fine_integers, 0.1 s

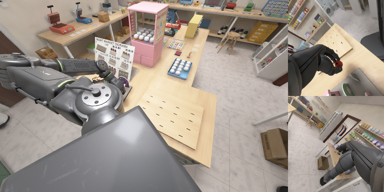R 479 -350 1313, 39 0 -92, 92 0 39, 81, tips 13 -10 103, 18 89 104, 3 90 105, -11 90 102, -24 88 86. L 172 492 955, 2 -1 -100, -53 85 -2, 17, tips 13 -24 104, 20 -54 105, 6 -54 105, -8 -36 47, -18 -35 43. Base. Head 57 54. Camera 90 62 1473, 32 50 -80, 84 -55 0
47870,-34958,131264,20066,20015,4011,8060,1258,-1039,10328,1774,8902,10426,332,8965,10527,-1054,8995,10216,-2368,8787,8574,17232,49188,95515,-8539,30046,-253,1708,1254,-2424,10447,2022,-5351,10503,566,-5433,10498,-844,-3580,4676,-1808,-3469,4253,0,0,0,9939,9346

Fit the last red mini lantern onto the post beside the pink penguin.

47904,-34954,131254,20078,20017,4001,8060,1252,-1034,10330,1776,8897,10428,330,8961,10529,-1056,8989,10218,-2368,8783,8577,15382,51681,94447,-9643,29758,-137,242,1392,-3926,10024,1906,-4716,10311,525,-4644,10199,-859,-3598,4648,-1762,-3432,4283,0,4,-1,9912,9345
